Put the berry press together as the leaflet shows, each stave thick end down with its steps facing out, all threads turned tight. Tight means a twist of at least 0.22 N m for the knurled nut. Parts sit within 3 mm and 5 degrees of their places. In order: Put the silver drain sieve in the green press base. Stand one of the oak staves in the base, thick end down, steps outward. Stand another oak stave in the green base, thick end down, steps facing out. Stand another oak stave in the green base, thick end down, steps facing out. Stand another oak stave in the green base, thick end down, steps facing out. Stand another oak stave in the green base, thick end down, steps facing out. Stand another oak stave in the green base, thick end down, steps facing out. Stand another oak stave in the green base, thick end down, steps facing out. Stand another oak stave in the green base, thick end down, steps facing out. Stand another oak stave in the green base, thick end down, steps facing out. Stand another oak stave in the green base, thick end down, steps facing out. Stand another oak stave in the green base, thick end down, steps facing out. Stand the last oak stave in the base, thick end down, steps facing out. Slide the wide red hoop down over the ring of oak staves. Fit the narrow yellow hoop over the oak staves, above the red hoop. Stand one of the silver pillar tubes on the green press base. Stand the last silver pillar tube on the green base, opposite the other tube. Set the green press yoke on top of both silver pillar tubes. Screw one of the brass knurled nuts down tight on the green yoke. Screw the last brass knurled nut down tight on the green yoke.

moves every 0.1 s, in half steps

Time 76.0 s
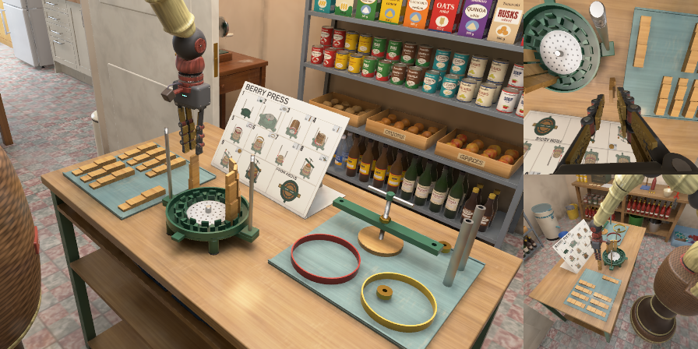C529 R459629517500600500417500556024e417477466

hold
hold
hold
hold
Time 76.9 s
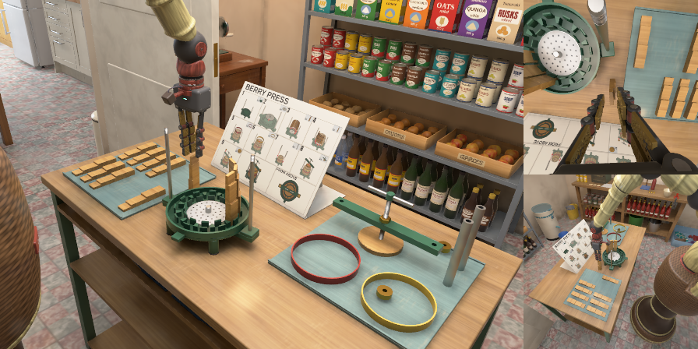C529 R459632517500600500417500556024e417479467

R498528501
R499524498
R499516498502500499476
R499504498
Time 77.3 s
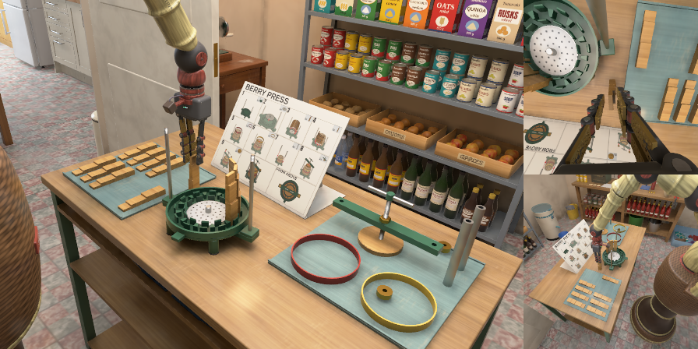C529 R459638518500600500417500556024e419483469

hold
hold
hold
hold
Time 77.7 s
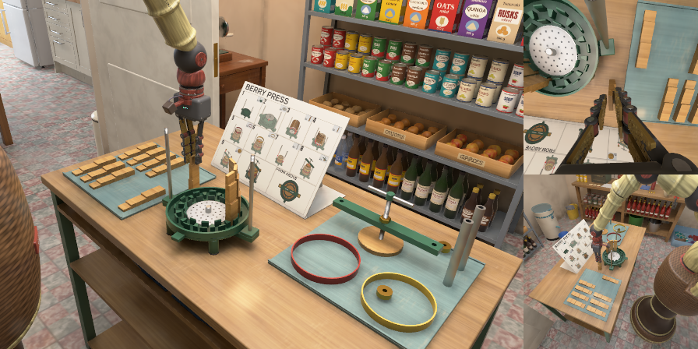C529 R459638518500600500417500556012e419483469

hold
hold
hold
hold
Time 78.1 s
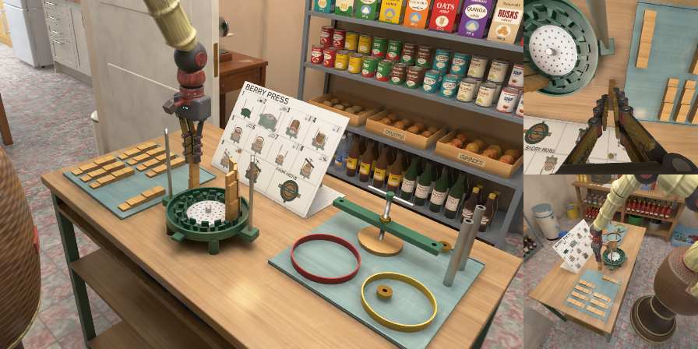C529 R459638518500600500417500556007e419483469

R499494496
R499484496
R500468496500506500500
R505446491500526500500
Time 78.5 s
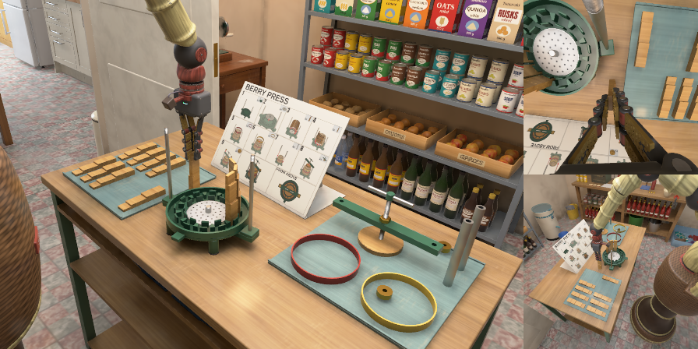C529 R460633517500600500420500560007e418481468

R511430485502550499500
R522422474501574497500
R530428462501590497500
R540440454501596497500
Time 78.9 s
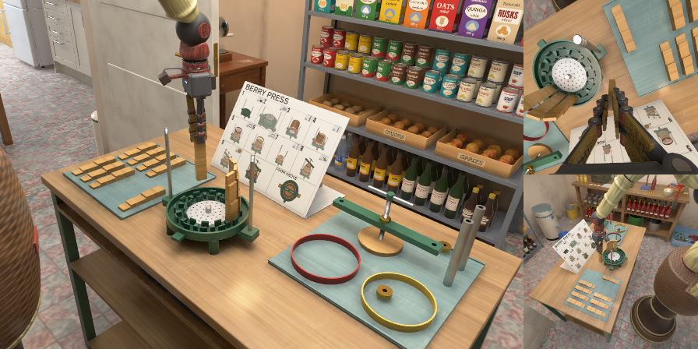C529 R465618511503600501466500594007e416470460

R546454448501598497500
R550472442499596498500
R550488442499592496500
R543506446499574496500
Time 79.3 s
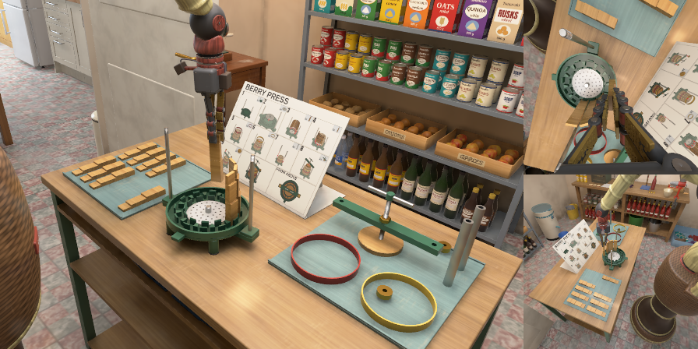C529 R477614500504600499535500594007e419467453

R533518457499552496500
R516522476499528498500
R505516491499510498500
R499508496
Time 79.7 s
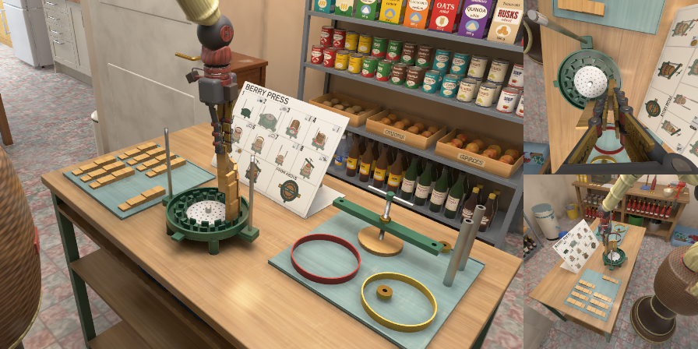C529 R480619495505600497552500585007e423470452

R497504497
R499500496
hold
hold
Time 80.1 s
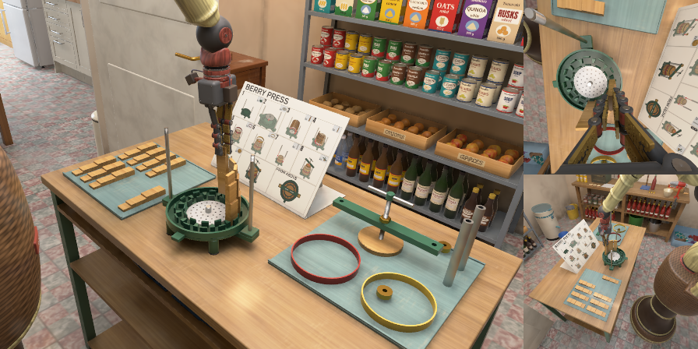C529 R480619495505600497552500586007e423470452

hold
hold
R500500496
R502504493
R503504492
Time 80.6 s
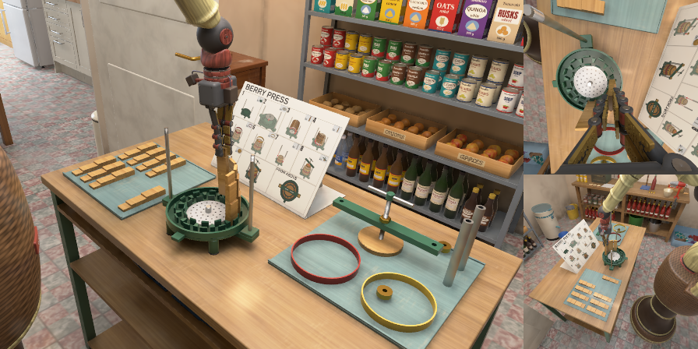C529 R480620495505600497552500586007e424471452

R502504495
R499504498
R497504497
R499502496
